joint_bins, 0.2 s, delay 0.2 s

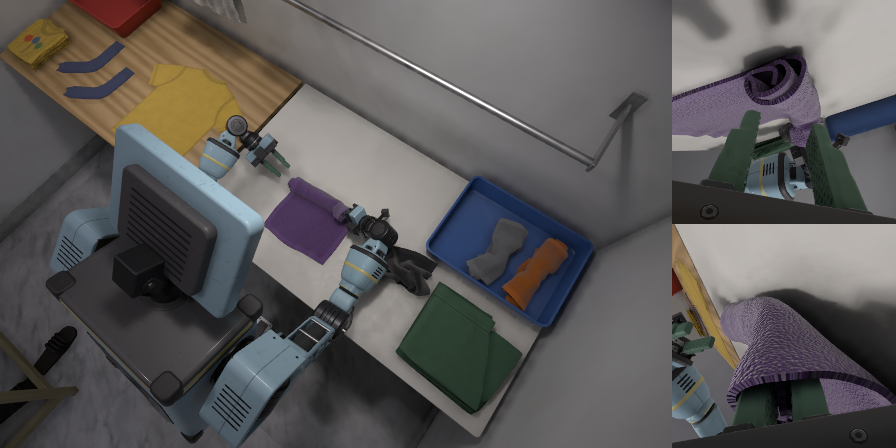R joints 54 1 -6 66 63 -86 -164, 573 -49 43, 6 86 -51, -11 -50 -86, 10. L joints 56 14 1 69 68 -102 -114, 565 207 79, 3 -82 -58, 85 -29 45, 36. Torso joints 447. Base. Camera 202 -385 1267, 25 25 -94, 61 -79 -5

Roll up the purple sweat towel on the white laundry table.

128 128 128 127 128 128 127 19 131 131 120 123 134 128 189 104 129 128 128 128
